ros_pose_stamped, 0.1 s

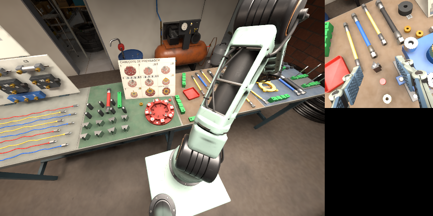R 425 -468 201, 61 -12 -78, -20 -98 -1, 67. Base. Camera -10 116 706, 56 -15 -82, -26 -97 0
pose: {position: {x: 0.4250, y: -0.4682, z: 0.2013}, orientation: {x: 0.939, y: -0.095, z: 0.329, w: 0.030}}
gripper: {position: 0.0675}
base: {forward: 0.0000, left: 0.0000, turn_left: 0.000}

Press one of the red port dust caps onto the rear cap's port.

pose: {position: {x: 0.4280, y: -0.4586, z: 0.1572}, orientation: {x: 0.928, y: -0.114, z: 0.351, w: 0.042}}
base: {forward: 0.0000, left: 0.0001, turn_left: 0.000}
